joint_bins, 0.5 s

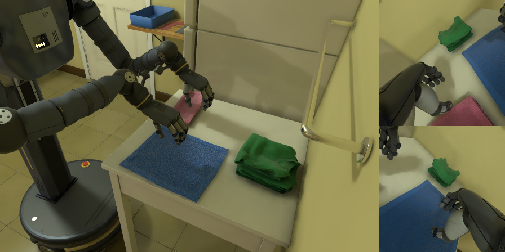R joints 68 29 -85 104 27 -74 75, 579 -47 886, 15 2 -99, 98 10 15, 48, tips 15 15 124, 21 78 125, 4 79 125, -12 79 121, -27 81 109. L joints 26 13 -19 105 9 -82 17, 600 155 884, 14 -1 -99, -99 9 -14, 48, tips 14 -15 125, 21 -78 126, 4 -79 125, -13 -79 122, -28 -81 109. Torso joints 684. Base. Camera 833 -635 1422, -25 75 -61, 94 34 4

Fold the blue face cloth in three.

130 144 132 106 153 143 112 134 128 127 128 128 129 128 128 129 128 128 129 128 128 129 128 168 125 86 77 149 139 145 133 129 129 128 128 127 128 128 128 128 128 127 128 128 127 128 128 128 128 128
